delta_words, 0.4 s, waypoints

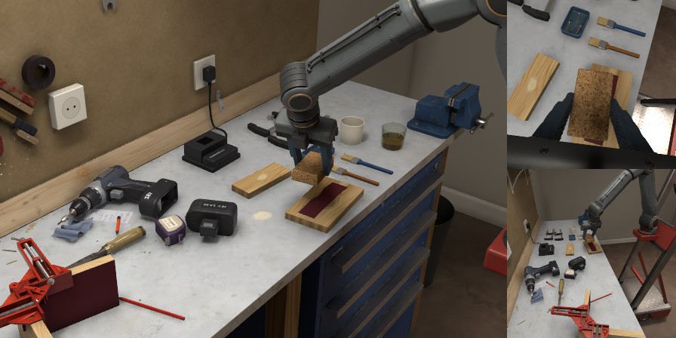R 153 756 1346, 19 89 41, 90 1 -44, 61. Camera 863, 1 50 87, 100 -2 0

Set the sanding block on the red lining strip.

R right 36 down 56 near 12 tipaway 1 cw 6 tipright 1 close 10
